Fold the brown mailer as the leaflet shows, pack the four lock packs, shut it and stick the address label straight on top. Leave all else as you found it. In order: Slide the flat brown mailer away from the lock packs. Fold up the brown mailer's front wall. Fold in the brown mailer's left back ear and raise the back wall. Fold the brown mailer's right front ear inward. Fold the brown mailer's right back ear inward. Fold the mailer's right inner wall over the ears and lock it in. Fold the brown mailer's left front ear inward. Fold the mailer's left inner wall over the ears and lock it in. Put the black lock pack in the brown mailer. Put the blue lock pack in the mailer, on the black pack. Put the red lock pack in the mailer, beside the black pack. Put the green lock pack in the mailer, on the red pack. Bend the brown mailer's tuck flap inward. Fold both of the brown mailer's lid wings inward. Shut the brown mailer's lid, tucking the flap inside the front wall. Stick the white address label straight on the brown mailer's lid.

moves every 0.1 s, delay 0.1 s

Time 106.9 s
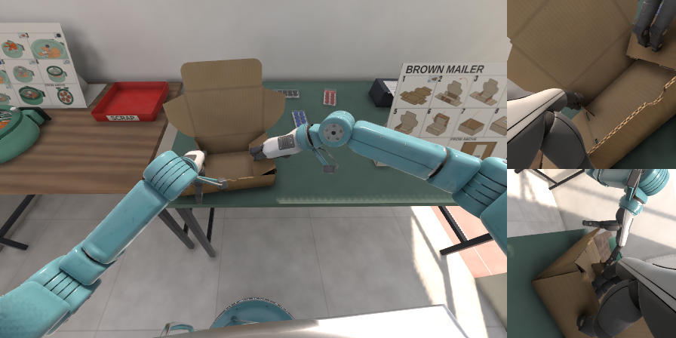C553 R513613348478587544403485483036t512527623i519580625m504577624e603569291 L465618331499600508515508401096t505523617i524368609m504369619e417600259

Ri500499500 Lm502496497
Lm503497498
Lm504499500
Lm505502503
Ri500499499 L500500501499500500500m506503503
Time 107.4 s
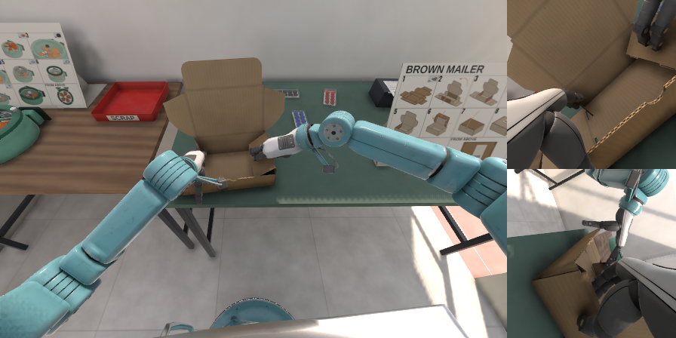C553 R513613348478587544403485482036t512527623i519580626m504577624e603569291 L465618331499600507515508401096t505524617i524368609m503367617e417600259

L501499502495500500500m506504503
Rt501503499 L502497502492501499500
L502496503490501498500
L502497503490501498500m506502500
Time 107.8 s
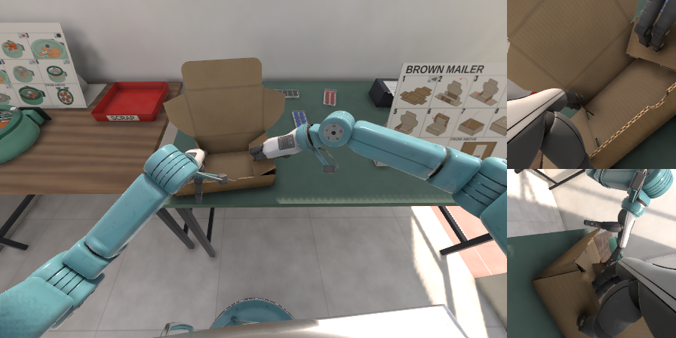C553 R513613348478587544403485482036t512527623i519581625m504577624e603569291 L465617331499600502515503401096t505524617i525369610m504369619e419599262

L502498502m506500499
Rt500502499 L501500501497500499500m506498498
Rt500502500 Lm506496497
Lm506494496
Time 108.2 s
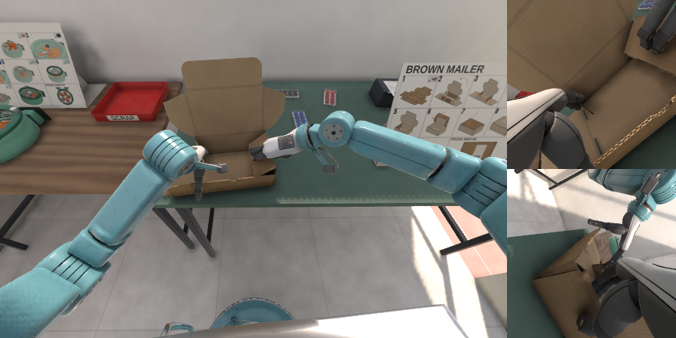C553 R513613348478587544403485482037t513527622i519581625m504577624e603569291 L465616332501600494516494401096t505524617i525368609m504370619e421598265

L501501500499501500500m506493496
Ri500499501 Lm505495497
Lt500497502i498497497m504496498
L500501501t501487506i499497497m501498499
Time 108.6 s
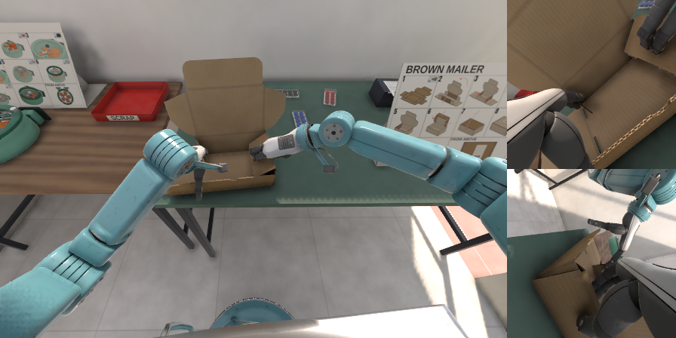C553 R513613348478587544403485482037t513527623i519581625m504577624e603569291 L465616332500600494515494401096t505524617i525367609m504368618e421598265

Lt502489504i500497497m500499500
Lt503484505i499498498m500504502
Lt502492502i498508506m501510505
Lt499500500
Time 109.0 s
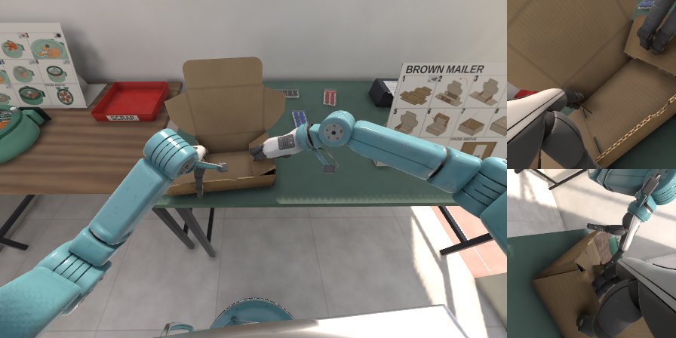C553 R513613348478587544403485482037t513527623i519581626m504577624e603569291 L466616332501600494515494401096t507511622i526366607m503368618e421598265

Lt499506498m501503502
Ri501498499 Lt500504499i499500500m500504502
Rt499502500 L500500500m500505502
Lm500506502
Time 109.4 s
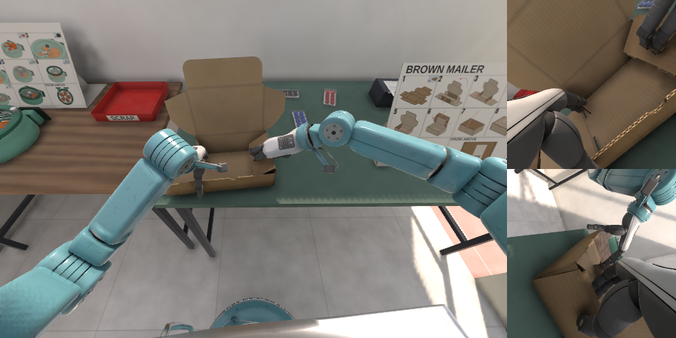C553 R513613348478587544403485482037t513527623i519581626m504577624e603569291 L465616332501600493515493401096t507511622i523377616m504376623e421598265

hold
hold
Lt495512495i499508505m500505501
Ri500498500 Lt496515493i499508504
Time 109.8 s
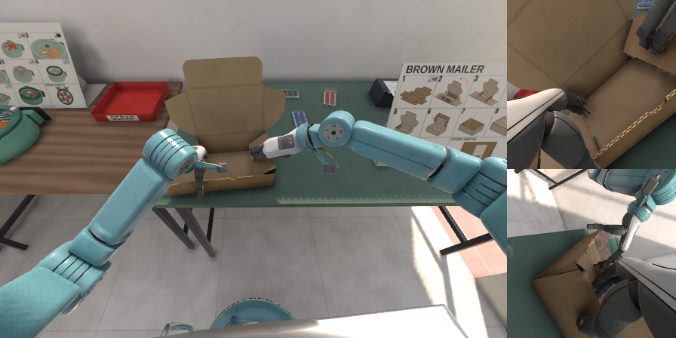C553 R513613348478587544403485483037t513527623i520581625m504577624e603569291 L466616332501600493515493401096t508512622i523376615m504382624e421598265

Lt498514493i499508504
Lt500508496i499508504m500503500
Lt500505497i500504502m500503500
Lm500503500
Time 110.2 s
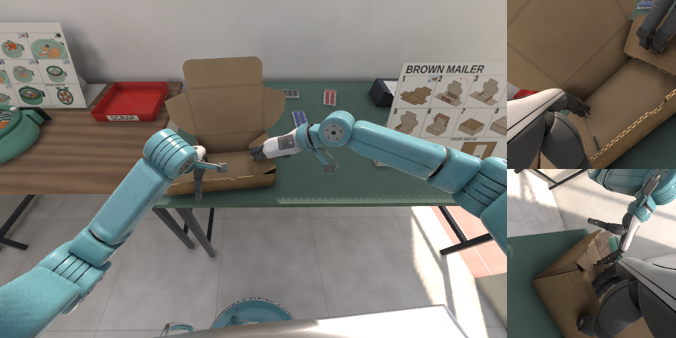C553 R513613348478587544403485483037t513527623i519581625m504577624e603569291 L466616332501600493515493401096t505527615i521391623m504388625e421598265

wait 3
Ri499499501
hold
Rt499501499 L500497499501499500500
Ri500498500 L500489498505498501500
L500483498508497502500
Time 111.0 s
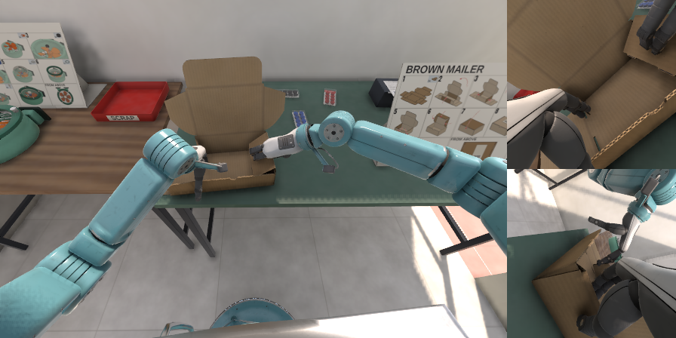C553 R513613348478587544403485482037t512527623i518581626m504577624e603569291 L465616332501600494515494401096t504529613i522391623m504390625e421598265

Rt500501500i501498500 L499480499510496502500
L497481502510496502500e495497503
L494486508510496502500
L491491514510496502500
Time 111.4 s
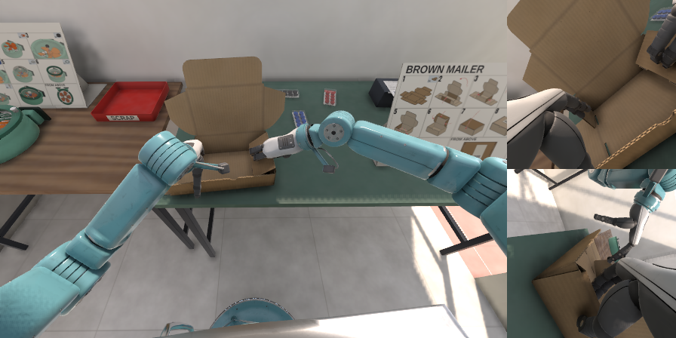C553 R513613348478587544403485482037t512527623i519581626m504577624e603569291 L465608332498600507520507402096t504530613i522391623m504390625e420597266

Ri501499499 L489496519510496502500
Rt501502500 L490499518508497502500
L494500510
Ri500499500
